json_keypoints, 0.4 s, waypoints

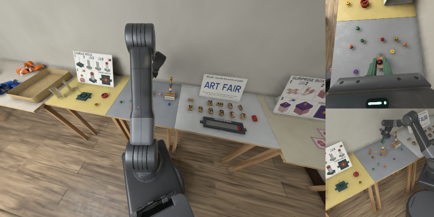R 663 -171 172, 25 44 -86, 87 -50 0, 16. Base. Camera -96 -28 733, 59 -22 -77, -35 -94 0
{"arm": {"points": [632.8, -223.5, 275.6, 647.4, -162.0, 172.0, 678.8, -180.1, 172.0]}, "base": [0.0, 0.0, 0.000]}

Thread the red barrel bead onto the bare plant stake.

{"arm": {"points": [632.6, -224.0, 242.0, 654.4, -166.7, 138.3, 671.7, -176.8, 138.3]}, "base": [0.1, 0.0, 0.000]}
